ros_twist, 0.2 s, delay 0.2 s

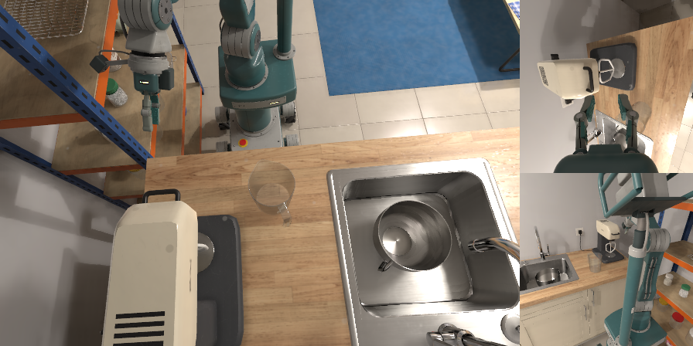R 472 -168 1269, 65 -22 -73, -74 1 -67, 34. Base. Camera 793 57 1775, -35 -4 -93, 8 99 -7

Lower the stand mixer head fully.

twist: {linear: {x: -0.002, y: 0.001, z: 0.001}, angular: {x: 0.00, y: 0.00, z: 0.00}}
gripper: {position: 0.034}
cmd_vel: {linear: {x: 0.000, y: 0.000}, angular: {z: 0.00}}
